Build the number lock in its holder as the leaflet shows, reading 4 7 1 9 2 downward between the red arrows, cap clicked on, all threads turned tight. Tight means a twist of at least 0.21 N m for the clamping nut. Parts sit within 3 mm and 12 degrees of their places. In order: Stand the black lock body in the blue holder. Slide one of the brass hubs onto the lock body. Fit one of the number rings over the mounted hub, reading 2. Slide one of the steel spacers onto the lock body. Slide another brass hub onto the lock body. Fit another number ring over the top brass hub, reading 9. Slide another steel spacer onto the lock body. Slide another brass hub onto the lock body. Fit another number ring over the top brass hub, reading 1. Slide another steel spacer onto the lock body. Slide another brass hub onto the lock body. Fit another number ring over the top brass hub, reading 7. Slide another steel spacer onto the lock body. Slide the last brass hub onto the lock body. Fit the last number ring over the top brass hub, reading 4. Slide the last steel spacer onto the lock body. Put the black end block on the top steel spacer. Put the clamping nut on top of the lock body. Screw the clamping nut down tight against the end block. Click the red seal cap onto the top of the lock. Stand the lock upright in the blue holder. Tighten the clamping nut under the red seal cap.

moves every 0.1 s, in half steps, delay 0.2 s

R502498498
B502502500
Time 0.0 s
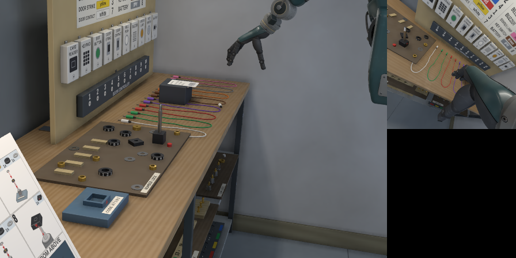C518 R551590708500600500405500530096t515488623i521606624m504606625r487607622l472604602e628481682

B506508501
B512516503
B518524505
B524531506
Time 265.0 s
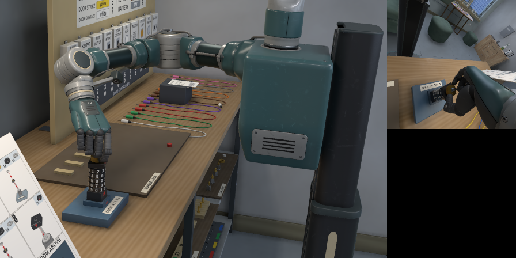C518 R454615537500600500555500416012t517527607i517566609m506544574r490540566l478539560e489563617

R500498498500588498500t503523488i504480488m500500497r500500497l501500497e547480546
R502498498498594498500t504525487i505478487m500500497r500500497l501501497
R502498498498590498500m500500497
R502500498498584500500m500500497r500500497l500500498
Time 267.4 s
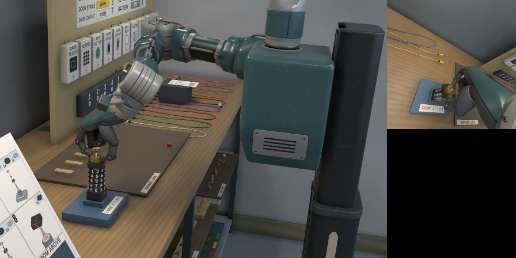C518 R453615537500600499413500549012t517528607i518566608m507545562r490542556l478542551e482555607

R502498500500400502500t499497501i500503500
R504496498500398502500t499498500
R502496498498400502500i500501500m500499503r500499502l500499502e564490558
R500496496498404502500m500499506r500499504l500499503
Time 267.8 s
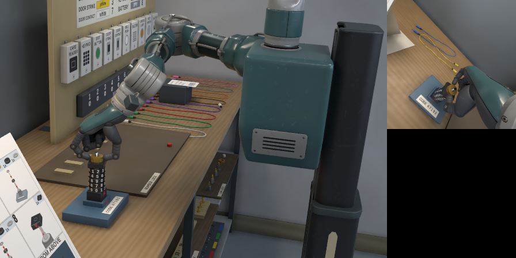C518 R453615537501600501400501493017t517525607i517569608m507545562r490542556l478542551e492553620

R498496496498414502500m500500507r500497505l501497504
R498498498498422504500m500500506r500499506l501499505
R498498498498426504500m500500505
R498498498500428502500m500500504r500501503l500500503
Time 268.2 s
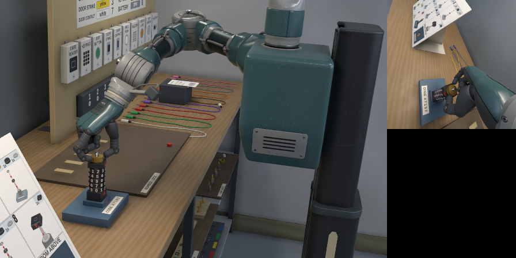C518 R453615537500600501432501427018t517524607i517570608m507544569r490540561l478539555e502550629

R498498496500428502500r500500502e486548492
R500500498500422502500r500500502l500500502
R504500498500410502500
R502498496502402502500
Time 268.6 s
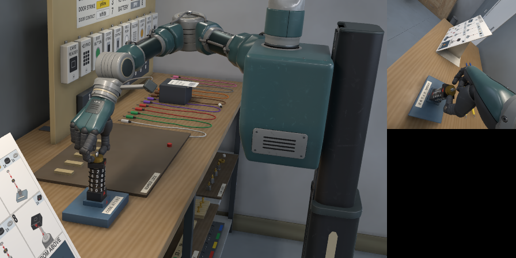C518 R453616537500600501478500402018t517524607i517570608m507544574r490540565l478539558e500557628

R502500496502398502500
R502500496502412502500
R504500498500450500500e471506467
hold
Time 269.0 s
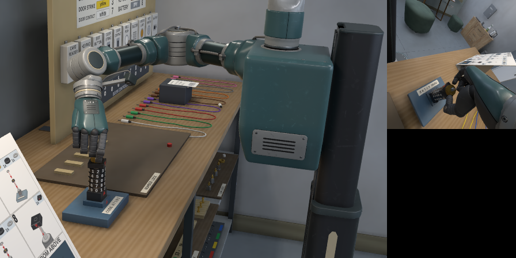C518 R453615537499600500537500407018t517524607i517570608m507544574r490541566l478539560e493562621

R502500500502498500500
hold
hold
hold
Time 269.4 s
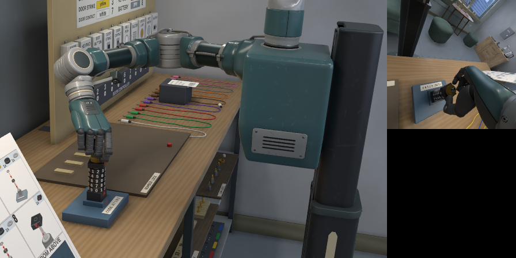C518 R454615537500600499557499418018t517524607i517570608m507544574r490541566l478539560e489563617

R502500498500504500500t500502500i500498500
R502500498500510500500t501507500i501493500
R502500498500526500500i501497500
R500498498500544500500t501506497i501495497m500500499r500500499l501500499
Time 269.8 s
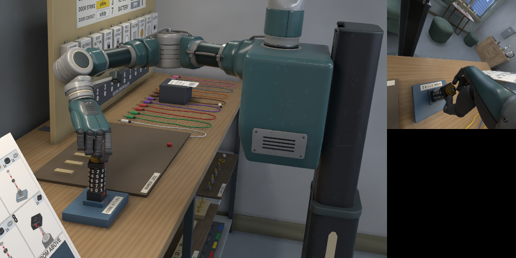C518 R454615537500600500556500417017t517524607i517570608m507544574r490541566l478539560e489563617

R502500498500568500500t501514493i502487493m500500497r500500497l501500498e541488543
R502498498500586500500t503521489i504480488l501500497
R502498498498594498500t503522489m500500497r500500497
R502498498498590498500t504524488i505478488m500500497r500500497l500500498
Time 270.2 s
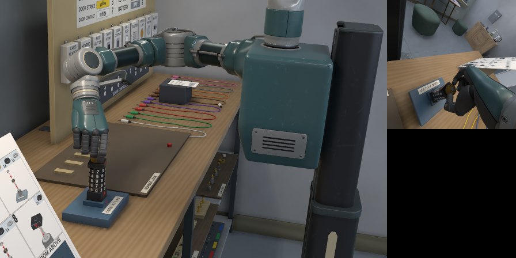C518 R453616537500600500529501404012t517528606i518566607m507544573r490541565l479539559e494562622

R502498498498586498500m500500497r500500497l500500498e531464525
R502500496498580498500t503523487i505477487m500500497r500500497l500500498e520480515
R504502496498578498500m500500497r500500497l501501498e510522508
R504502496500580498500
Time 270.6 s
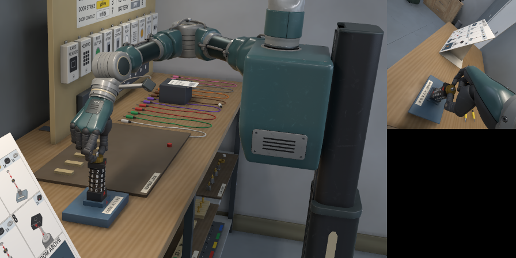C518 R453615537500600501465501406011t517529607i517566608m507544569r490540561l479540555e502556629

R502504498500584498500t504524486m500500497r500501498l500501498
R502506496502590498500
R502506498502596498500
R502506498502602496500m500501498r499501499l500501499
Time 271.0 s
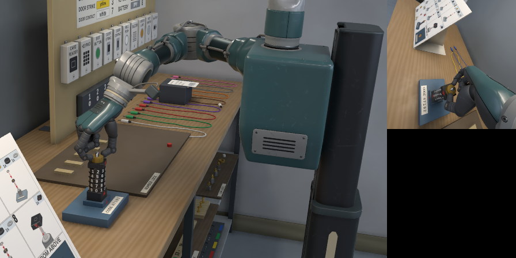C518 R453615537500600500415500447011t517529607i517566608m507544565r490541558l479541553e500559628

R502508500502604496500e430512426
R500508500502604496500
R502508500504602496500r500501499l500500499e435490416
R502508500504574498500e452474432
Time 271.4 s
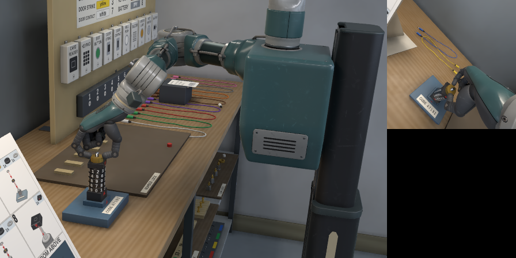C518 R453615538500600499401500516012t517528607i517566608m507545562r490542557l478542552e487562614

R502508500504536498500e477478465
Re494496490
R502506500
Rt503522488i504480489
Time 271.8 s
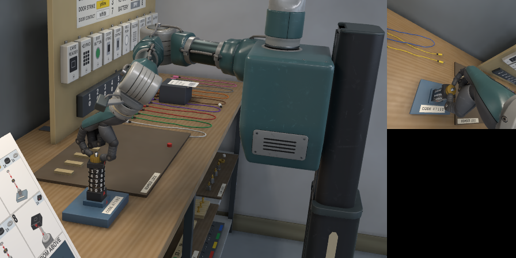C518 R453615537500600499417500555012t516528607i517566607m507545562r490543556l478542551e481558606

R502508500502498498500t501511496i502490496
R502508500502494498500t500499500i500499500e502494502
R502508498502480498500i499501500e509488516
R502506498502462498500t499498500i499502500e519484529
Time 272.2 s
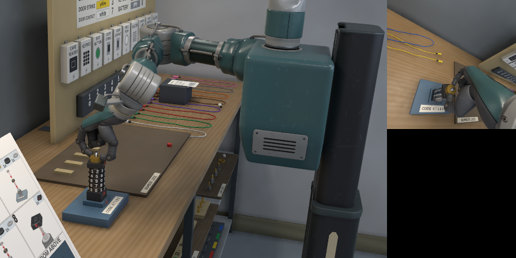C518 R453614538500600499417500555012t517528607i518566607m507545562r490543556l478542551e481558606

R502504500502438500500t500497500i500503500
R502496498500416502500t499497500i499503500
R504498498500402500500i500502500e566488576
R502498498500398502500m500499502r500499501l500499501
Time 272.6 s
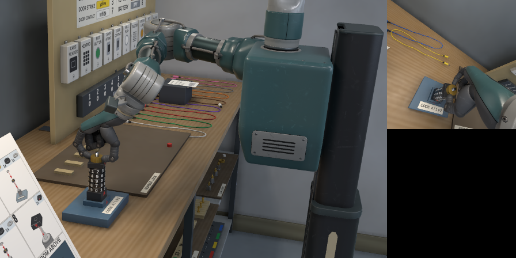C518 R453615537500600500405500532016t517525607i517568607m507545562r490543556l478542551e485555611

R500498496500400502500m500499506r500497503
R500498496498404502500t501500500m500500507r500498506l501498505
R500496498498410502500m500500506l501499504e539480529
R498496498498420504500m500500506r500500503
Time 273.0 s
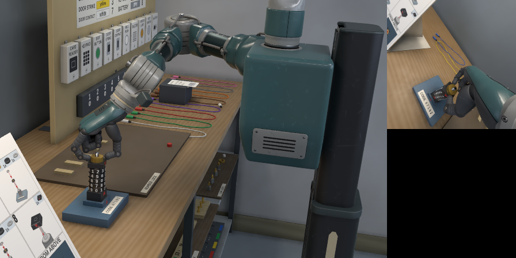C518 R453616537501600501410501456018t516524607i517570608m507544566r490540558l478541552e500552627

R496496498498426504500r500500502l501499503
R496496498498428502500r500500502
R498498498500426502500r500500502l501499502e490544496
R500500496500424502500m500500501r500500502l500500502e482562491
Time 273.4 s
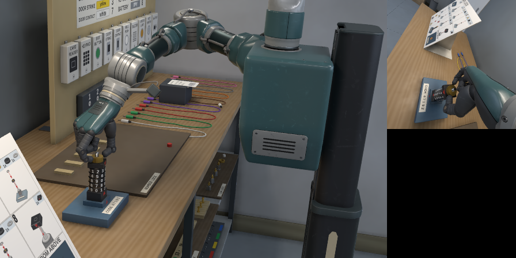C518 R453616537500600501444501417018t517524607i517570608m507544573r490540562l479539556e502550629

R502502498500414502500r500500502
R502500498502404502500
R504500496502398502500
R504500494502404502500e446518442
